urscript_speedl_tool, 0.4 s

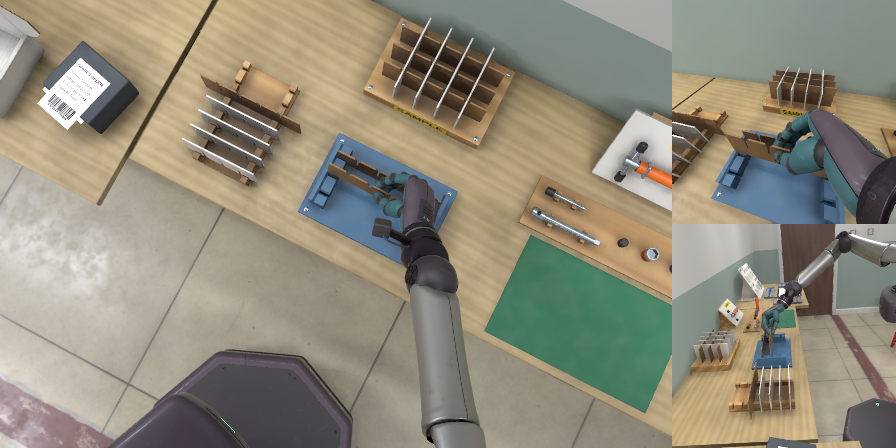R 66 1279 246, -53 79 30, 49 1 87, 0, tips 15 38 124, 24 53 125, 6 54 125, -10 40 62, -21 39 56. Camera 1389, -1 99 15, 100 1 0

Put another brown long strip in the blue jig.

speedl(in_tool([-0.010, 0.000, 0.003, 0.00, 0.00, 0.00]), a=5)
rq_move(255)
set_thumb([0.000, 0.000, 0.000])
set_index([0.000, 0.000, 0.000])
set_middle([0.000, 0.000, 0.000])
set_ring([0.000, 0.000, 0.000])
set_little([0.000, 0.000, 0.000])
